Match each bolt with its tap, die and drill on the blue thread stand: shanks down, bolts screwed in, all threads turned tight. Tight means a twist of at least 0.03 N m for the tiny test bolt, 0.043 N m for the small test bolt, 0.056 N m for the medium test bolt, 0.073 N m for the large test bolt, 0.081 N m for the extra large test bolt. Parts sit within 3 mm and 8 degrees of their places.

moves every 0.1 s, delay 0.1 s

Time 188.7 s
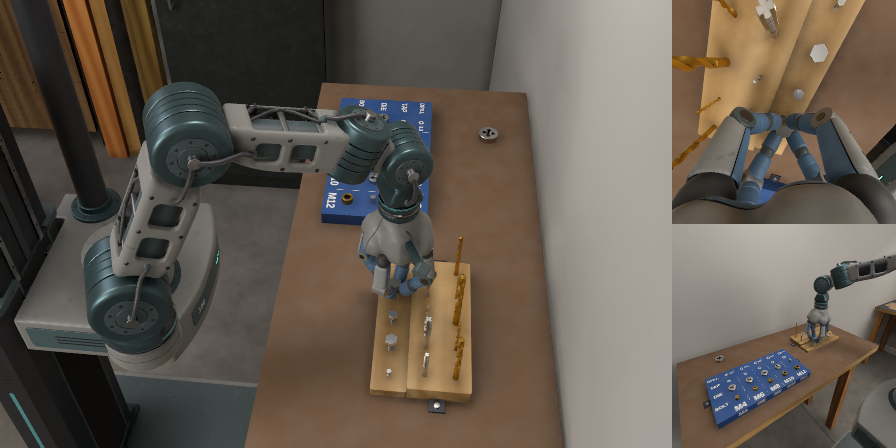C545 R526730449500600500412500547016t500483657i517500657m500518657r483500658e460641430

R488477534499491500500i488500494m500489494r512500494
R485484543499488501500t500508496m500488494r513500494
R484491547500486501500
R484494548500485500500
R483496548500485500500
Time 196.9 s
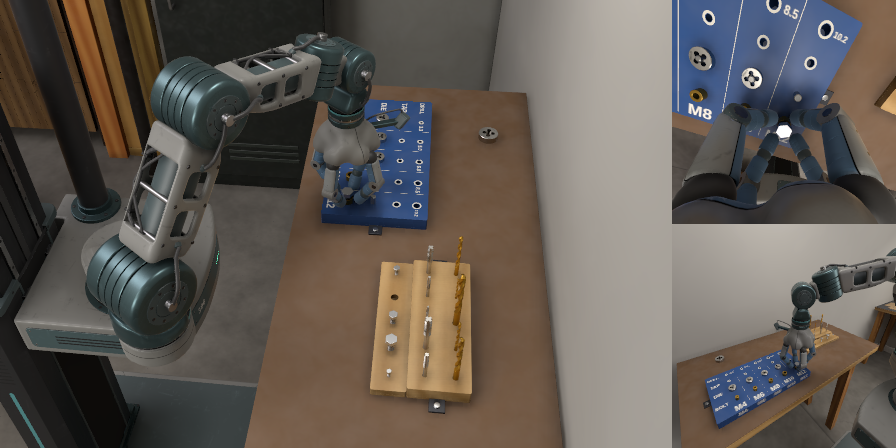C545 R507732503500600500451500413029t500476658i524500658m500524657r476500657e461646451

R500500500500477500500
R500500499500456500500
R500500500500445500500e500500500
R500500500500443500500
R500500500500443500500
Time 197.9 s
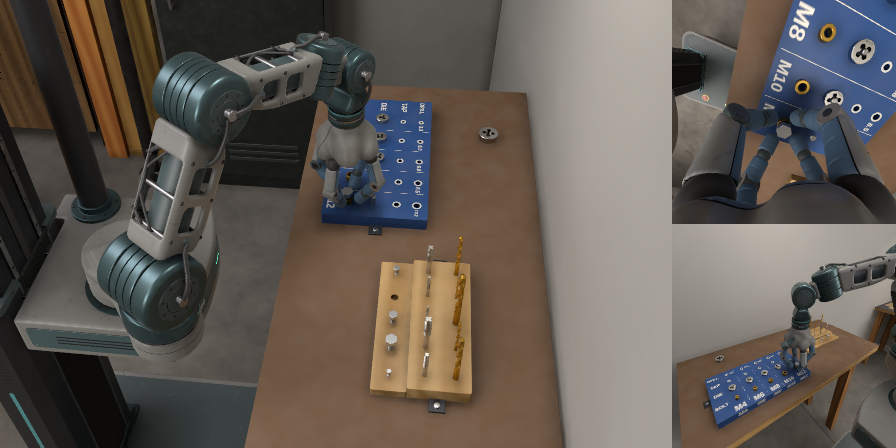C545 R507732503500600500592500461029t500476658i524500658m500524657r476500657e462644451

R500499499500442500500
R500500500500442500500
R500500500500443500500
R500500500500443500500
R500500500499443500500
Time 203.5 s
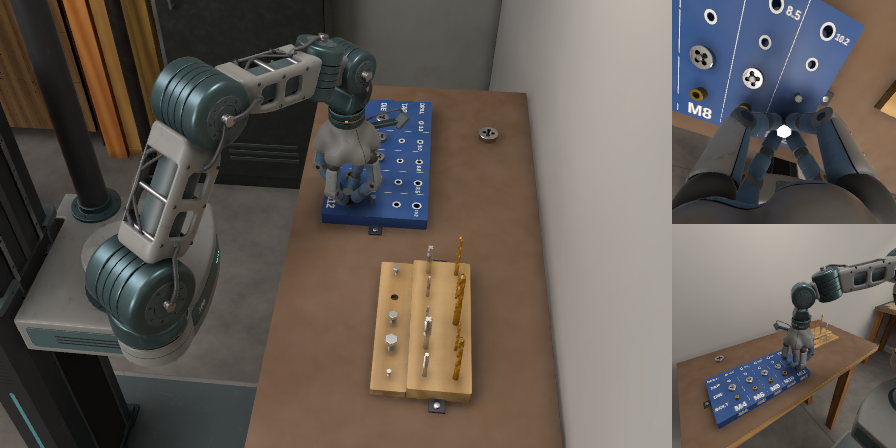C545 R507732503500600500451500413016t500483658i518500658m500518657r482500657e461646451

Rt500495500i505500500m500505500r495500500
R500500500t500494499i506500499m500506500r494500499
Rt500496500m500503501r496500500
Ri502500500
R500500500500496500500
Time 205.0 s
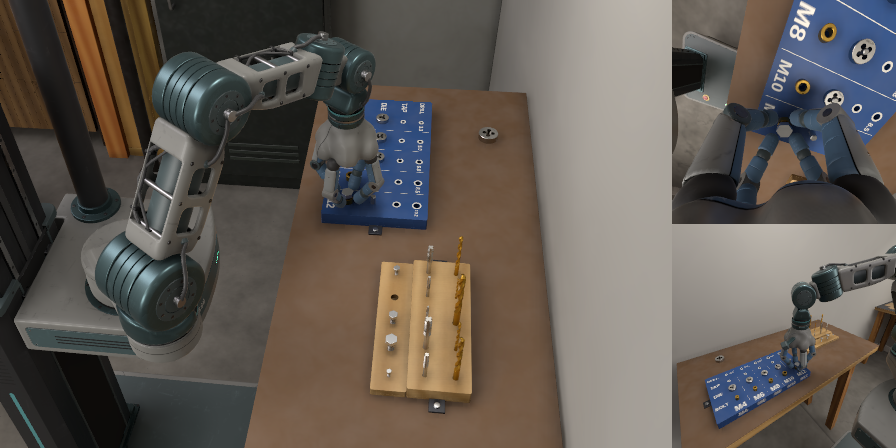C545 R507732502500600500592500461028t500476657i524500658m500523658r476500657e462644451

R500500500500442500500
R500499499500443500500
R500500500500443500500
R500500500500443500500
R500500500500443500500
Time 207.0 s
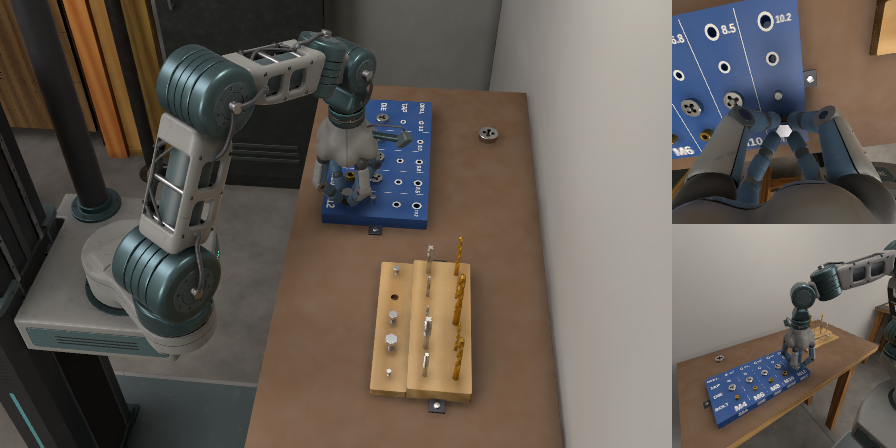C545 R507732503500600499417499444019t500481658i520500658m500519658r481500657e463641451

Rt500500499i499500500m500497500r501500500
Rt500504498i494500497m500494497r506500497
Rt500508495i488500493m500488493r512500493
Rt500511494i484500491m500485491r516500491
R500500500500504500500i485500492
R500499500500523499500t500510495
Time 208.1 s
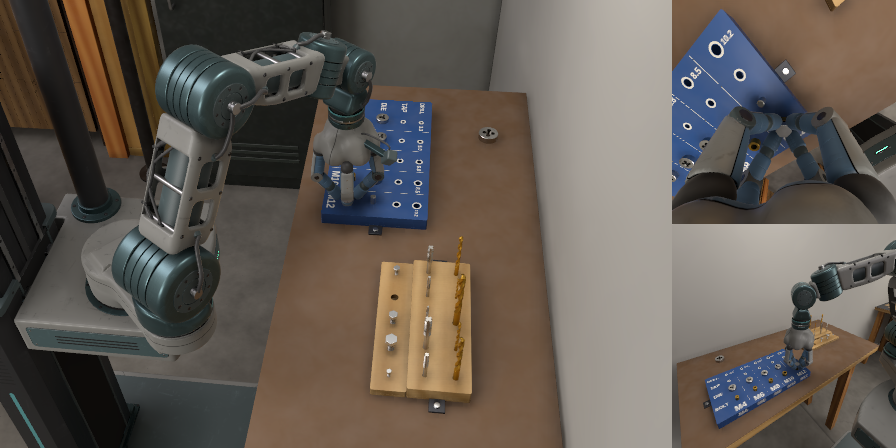C545 R507732503500600500401500510014t500483657i517500657m500516657r483500657e463642451

R500500500500557500500
R500499500500558500500
R500499500500558500500
R500499499500557500500
R500499499500557500500e499504500
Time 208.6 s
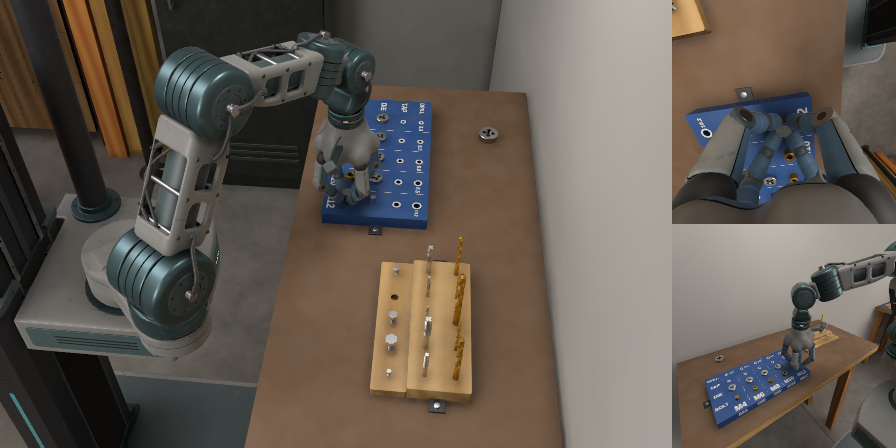C545 R507732503500600500459500591014t500483657i517500657m500516657r483500657e463642451

R500499499500557501500
R500499499500557500500
R500500500500557500500
R499499499500557500500
R499499499500557500500
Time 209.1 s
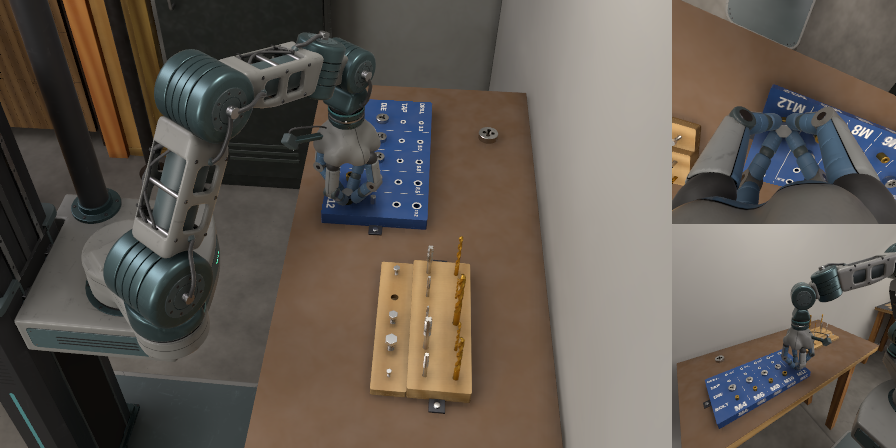C545 R507732503500600500550500587014t500483657i517500657m500516657r483500657e463643451

R499499500500557500500e497504500
R499499500500557500500
R499499499501558500500
R500500500500557500500
R499499500500557500500
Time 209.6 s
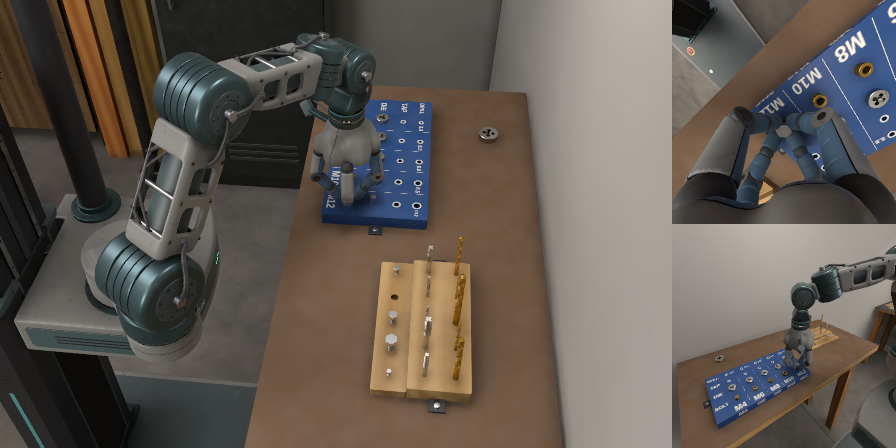C545 R507732503500600500599500490014t500483657i517500657m500516657r483500657e462644451

R499499500500557500500
R499499500500557500500t500509496m499485492r515499492
R499499500500557500500e497504499
R500499500500557500500
R500499500500557500500
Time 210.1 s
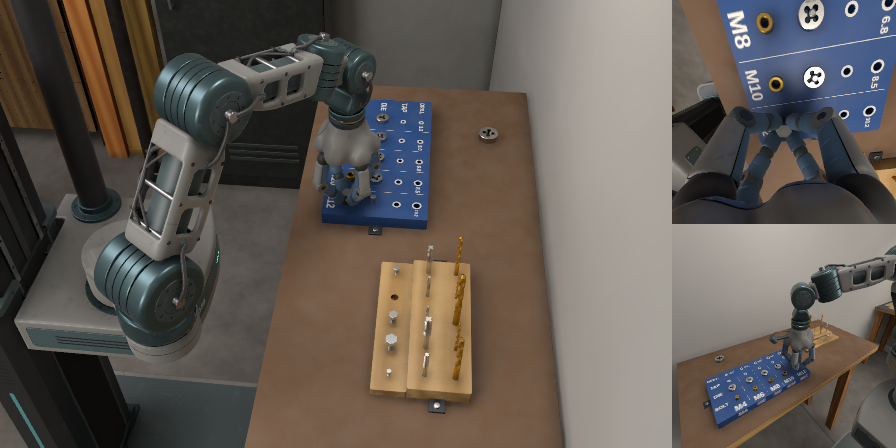C545 R507732502500600499541500409014t500483657i517500657m500516657r483500657e462645451

R500499500500558500500
R500499500500554499500t500507497i489499494m499489494r511499494
R500499500500534499500t500502499i496500498m500496498r504500498
R500499500500513500500t500499500i501500500m500501500r499500500
Rt500497500i503500500m500503500r497500500
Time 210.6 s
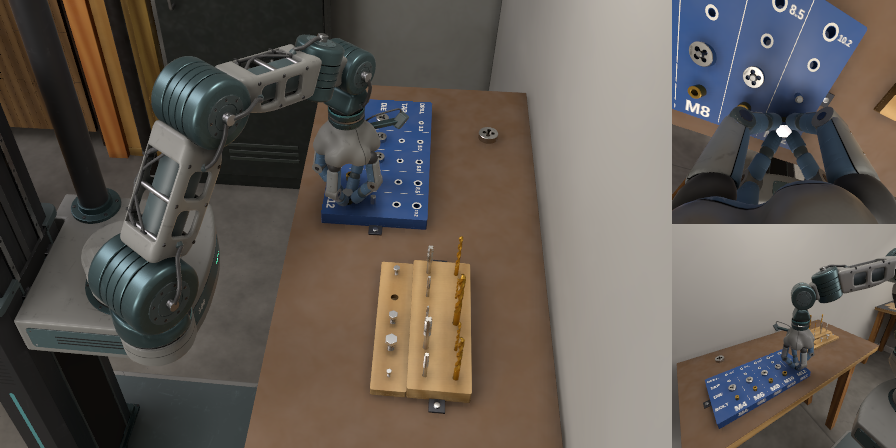C545 R507732502500600500455500411015t500483657i517500657m500516657r482500657e461646451

Rt500495500i505500500m500505500r495500500
hold
Rm500504500
Ri502500500
R500500500500496500500
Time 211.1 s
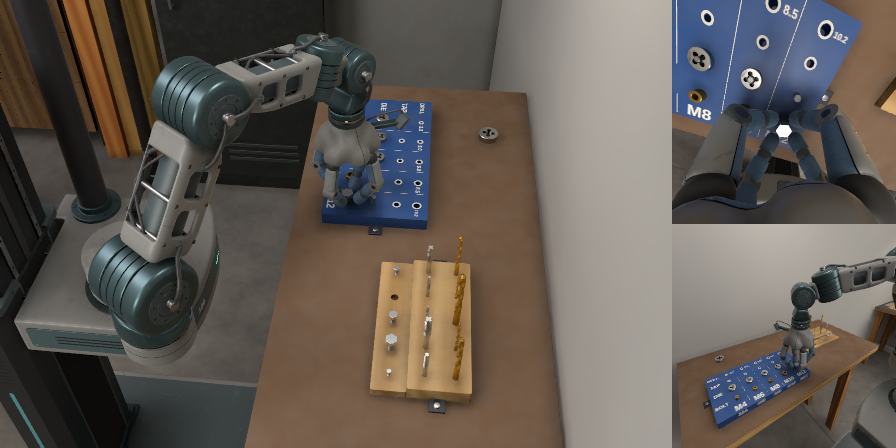C545 R507732502500600500451500413026t500477657i523500657m500522657r477500657e461646451

R500500500500477500500
R500500500500456500500t500499500e499501500
R500500500500445500500
R499500500500443500500
R500500500500443500500
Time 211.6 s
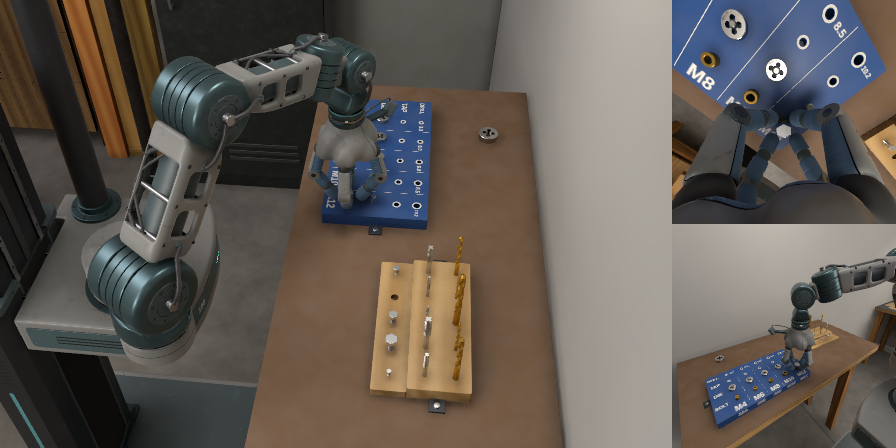C545 R507732502500600500502500400028t500476657i524500657m500523657r477500657e461646451

R501500500500443500500
R500500500500442500500
R500500500500442500500r499500500e500500500
R500500500500443500500
R499500499500443500500
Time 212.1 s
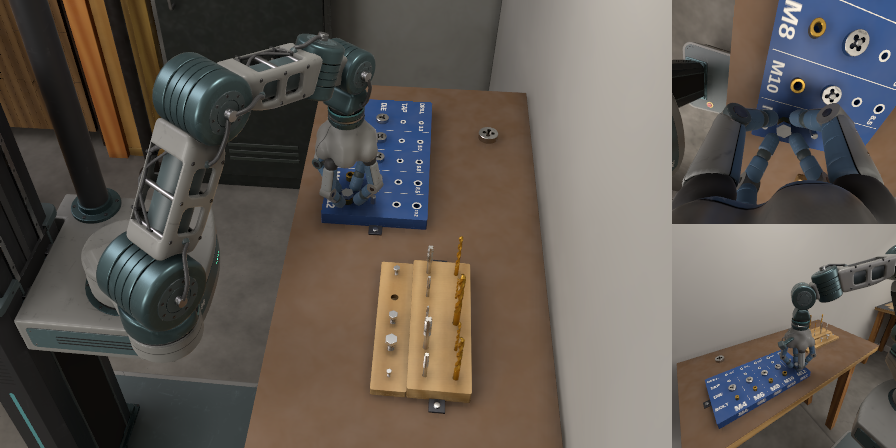C545 R507732503500600500588500452028t500476657i524500657m500523657r477500657e462644451

R500500500500443500500
R500500501500443500500
R500500500499443500500
R500500500499443500500e500501501
R500499500500443500500
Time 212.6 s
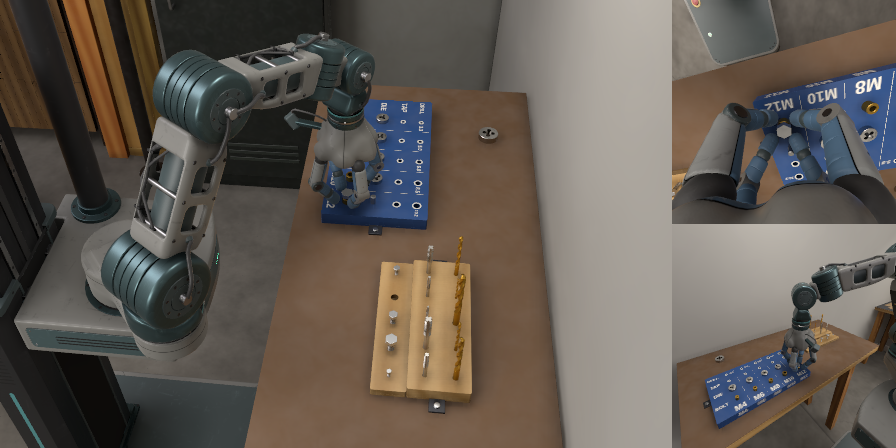C545 R507732503500600500585500552028t500476657i524500657m500523657r476500657e462643451

R500499500500443500500
R500500500500443500500
R500500500500443500500
R500500500500443500500
R500500500499443500500
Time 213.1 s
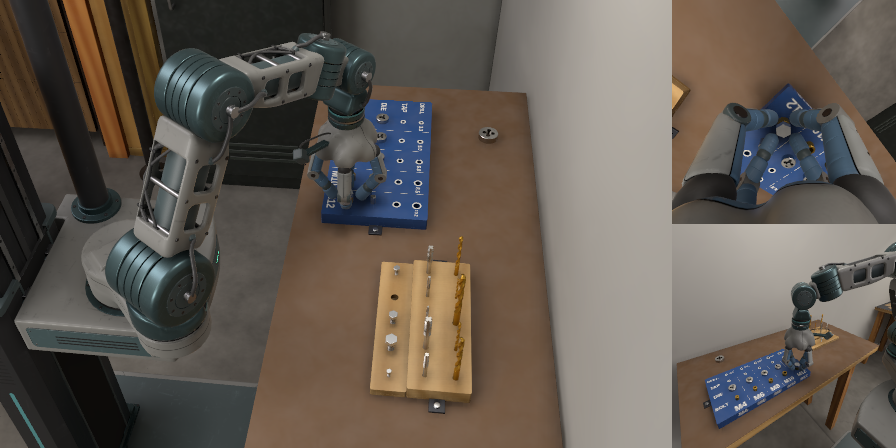C545 R507732503500600500498500600028t500476657i524500657m500523657r476500657e463642451

R500500500499443500500e499501501
R500500500500443500500
R500500499500443500500
R500500500500443500500
R500500500500443500500
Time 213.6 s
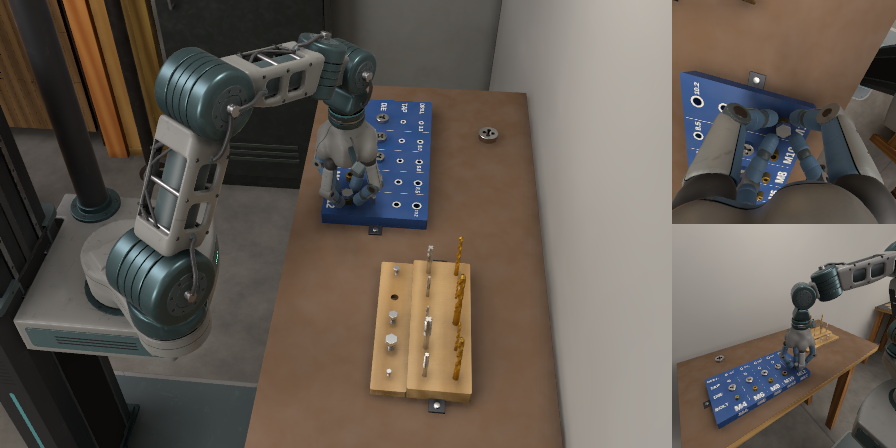C545 R507732502500600500412500548028t500476657i524500657m500523657r476500657e463642451

R500500499500443500500t500505500i495500500m500495500r505500500
R500500500500443500500
R500500501500446500500t500505500i495500500m500495500e498502499
R500500500501466500500t500505500i495500500m500495500r505500500
R500500499501487500500t500505500i495500500m500498500r505500500
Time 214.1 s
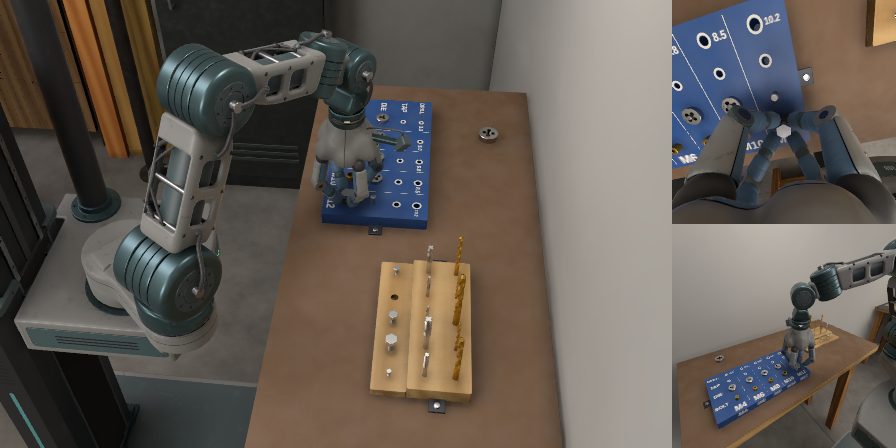C545 R507732503500600499414499450020t500481657i519500657m500519658r480500657e464642451

R500500500t500500499i495500500m500500499r505500500
Rt500503498i496500498m500494497r503500498
Rt500507496i491500494m500488494r509500495
Rt500511495i485500491m500483492r514500492
R500500500500504500500t500513494i483500490m500481491r517500491
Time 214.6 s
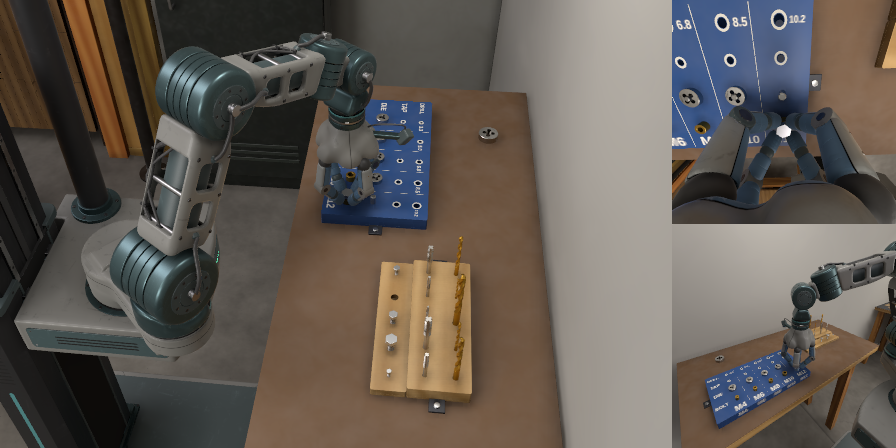C545 R507732502500600500420500440017t500482657i517500657m500518657r483500657e463642451

R500499500500523500500t500513494i482500490m500480490r518500490
R500499500500545500500i482500490
R500499500500555500500m500480489
R500499500499557500500
R500499500499557500500r518500490
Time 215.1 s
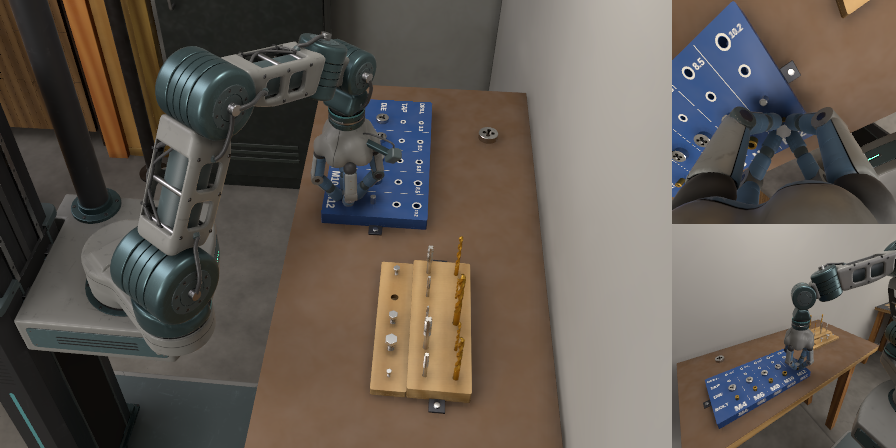C545 R507732502500600500400500500015t500483657i516500657m500517657r483500657e463642451

R500499500500557500500
R500499500500558500500e498503499
R500499500500558500500
R500499500500557500500
R500499500500557500500
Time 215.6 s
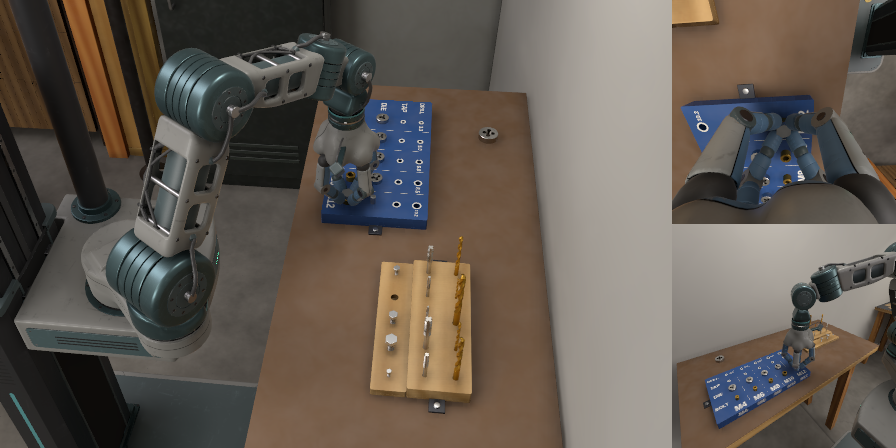C545 R507733503500600500450500587015t500483657i516500657m500517657r483500657e463643451

R500499500500557500500
R500499500500557500500
R500499500500557500500e498504500
R500499500500557500500
R500499499500557500500
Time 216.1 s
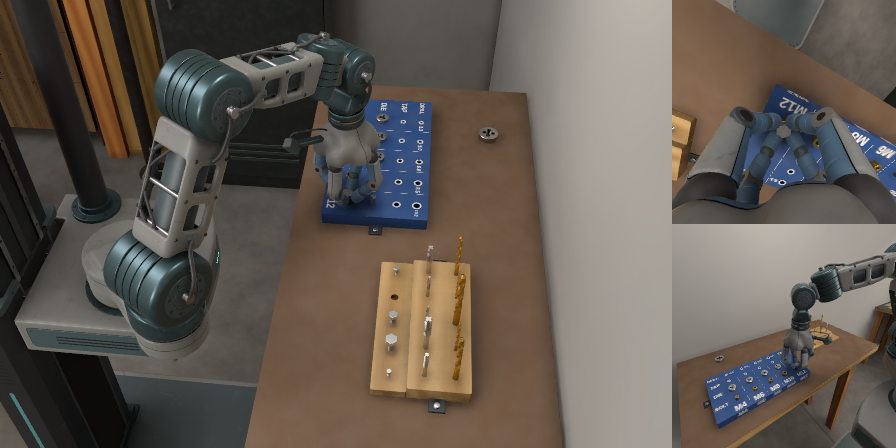C545 R507733503500600500550500587015t500483657i516500657m500517657r483500657e463643451

R500499499500557500500
R500499499500558500500
R500499499501558500500
R500499499501557500500e498503499
R499499500500557500500
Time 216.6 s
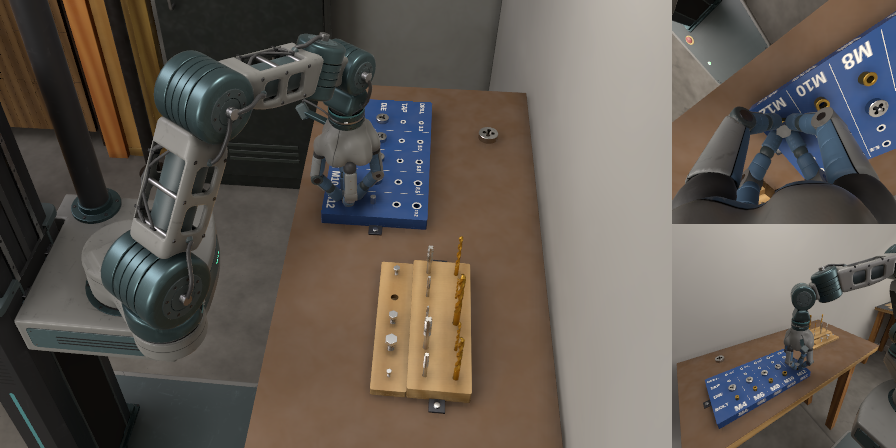C545 R507733503500600500600500500015t500483657i516500657m500517657r483500657e462644451

R499499500500557500500
R500499500500557500500
R499499500500557500500
R499499500500557500500e497503499
R499499500501557500500
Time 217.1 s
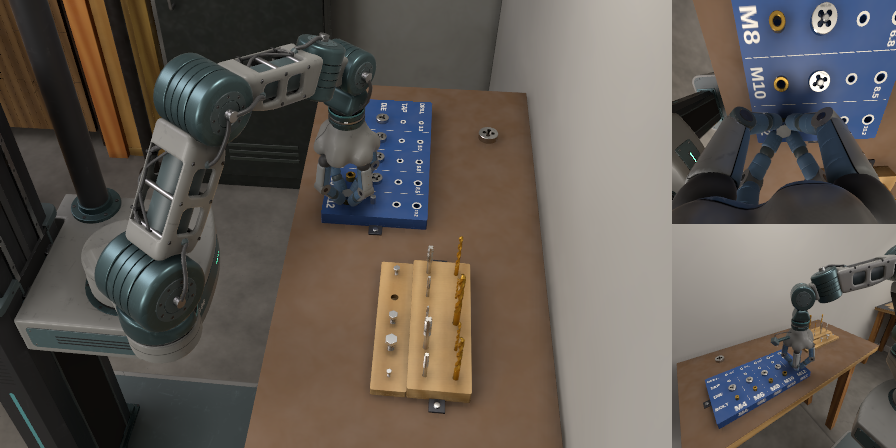C545 R507733503500600499550500414015t500483657i516500657m500517657r483500657e462645451

R499499500501557500500
R500499500500557500500
R500499500500554500500t500509496i486500493m500485493r514500493
R500499500500534500500t500503499i495500498m500495498r505500498
R500499500500513500500t500499500i501500500m500501500r499500500
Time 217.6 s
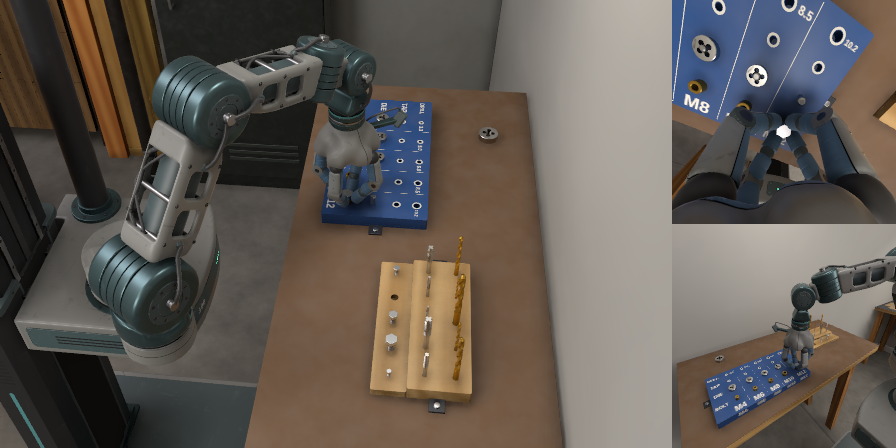C545 R507733502500600500461500408015t500483657i516500657m500517657r483500657e461646451

Rt500497500i503500500m500503500r497500500
Rt500495499i505500499m500505499r495500499
Rt500495499i506500499m500505499r495500499
Rt500497500i504500500m500504500r496500500
hold
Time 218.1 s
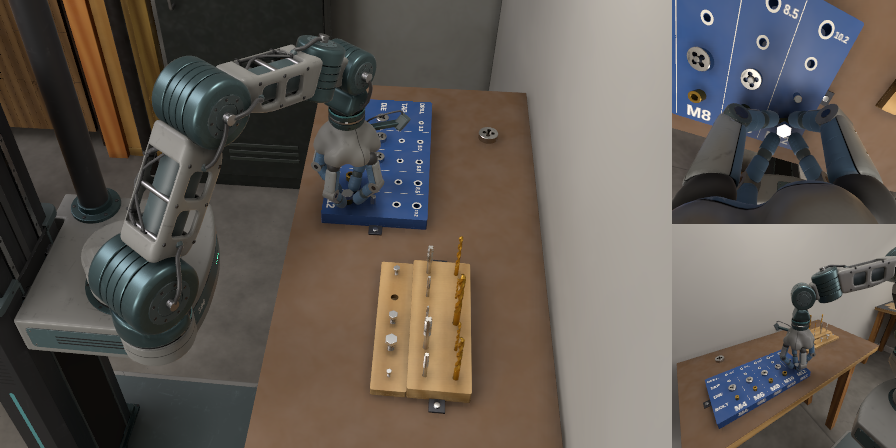C545 R507733503500600500451500413027t500477657i522500657m500523657r478500657e462646451

R500500500500496500500
R500500500500477500500e498503500
R500500500500456500500
R499500499500445500500
R500500500500443500500
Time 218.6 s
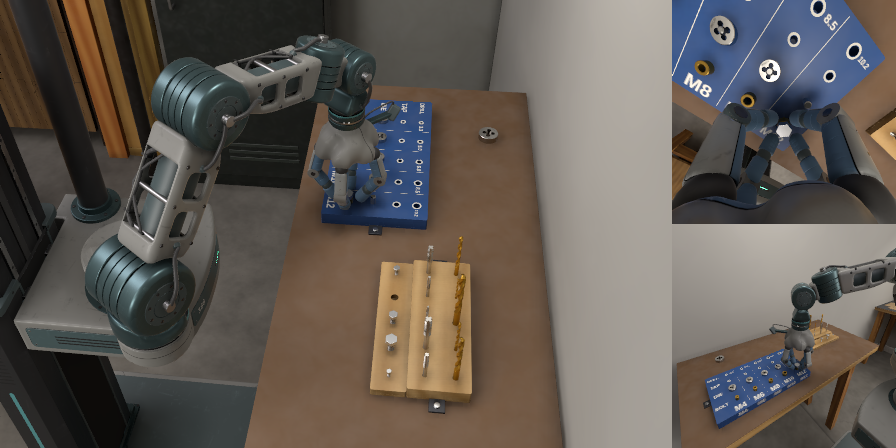C545 R507733502500600500492500400029t500476657i524500657m500524657r477500657e461646451

R500500500500443500500
R500500500500443500500
R500500500500443500500
R500500500500443500500
R500500500500443500500e499501500
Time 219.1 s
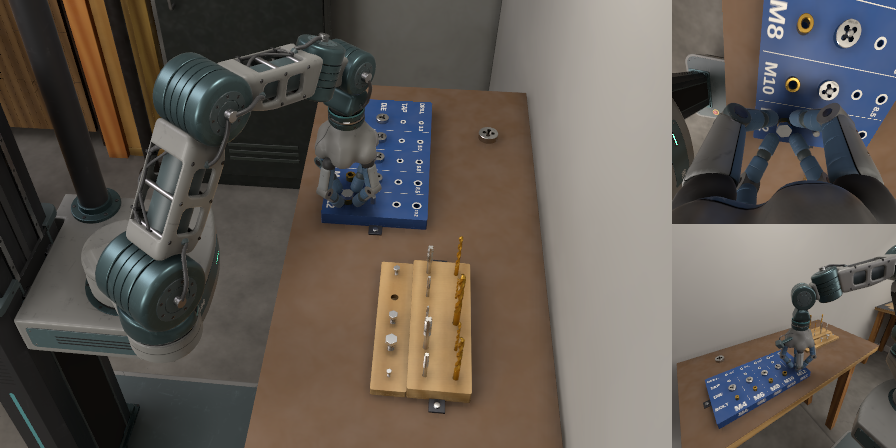C545 R507733503500600500582500443029t500476657i524500657m500524657r477500657e462644451

R500499500500443500500
R500499499500443500500
R500500500500442500500
R500501500500442500500
R500500500500443500500t500504500i496500500m500495500r504500500
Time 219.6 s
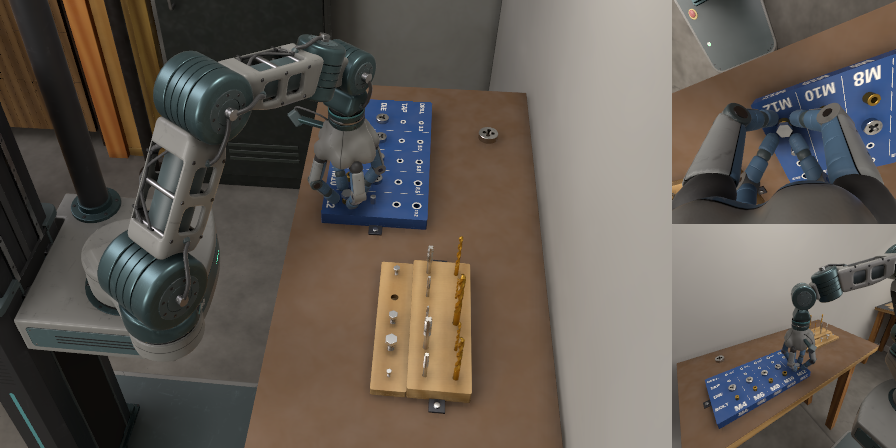C545 R507733502500600500590500543029t500476657i524500657m500524657r477500657e462644451

R500500500500443500500
R500500500500447500500t500505500i496500500m500495500e500501500
R499500500499466500500t500505500i496500500m500495500r504500500
Rt500505500i496500500m500497500r504500500
R500500501500498500500t500499500i496500500m500499499
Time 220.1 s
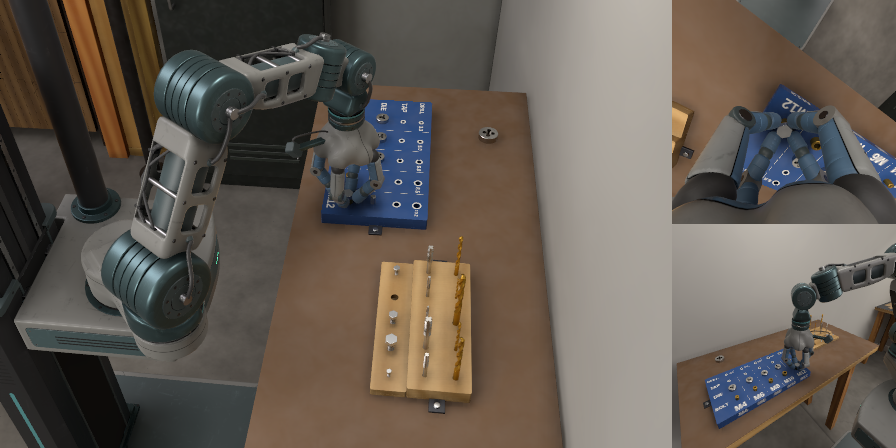C545 R507733502500600500530500595019t500482658i519500657m500520658r481500657e463643451

Rt500499499i495500500r499500500
Rt500505498i496500498m500492497r505500498
Rt500511496i490500494m500485494r512500494
R501500500500504500500t500512496i488500493m500484493r515500493
R501500500500521500500t500511495
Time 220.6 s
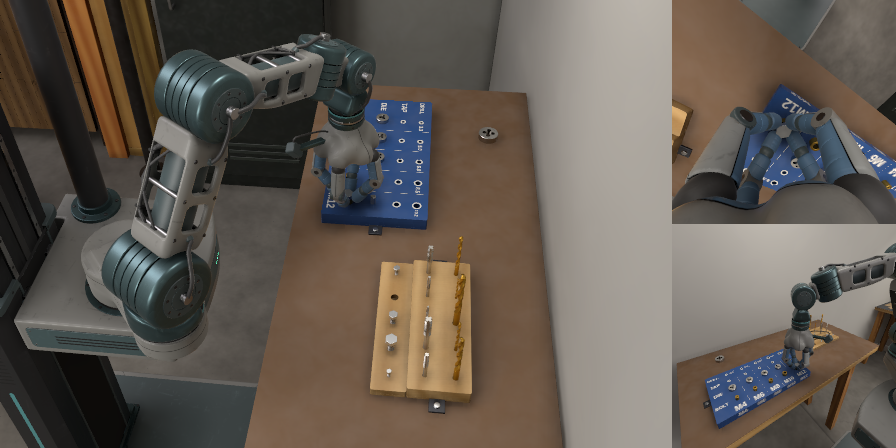C545 R507733502500600500530500595017t500483658i516500657m500518658r482500657e463643451

R501500500500539500500
R500500500500548500500t500511494i486500492m500483491r515500492
R500500500500551500500t500513493i484500491m500481490r517500491
R501500500500551500500t500514493i483500490m500479489r519500490
R501499499500550500500e498505500
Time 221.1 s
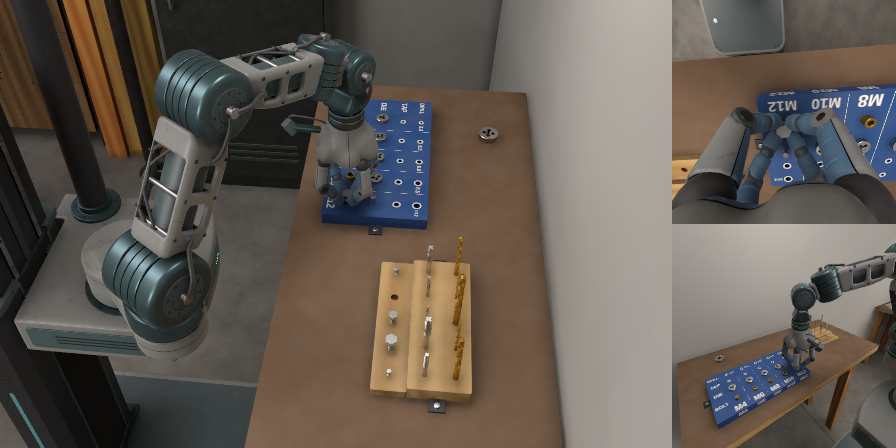C545 R507733503500600500587500550016t500483657i516500657m500518658r483500657e463643451

R500499499500550500500
R500500499500551500500
R500500499500551500500
R500499499500550500500
R500500499500550500500
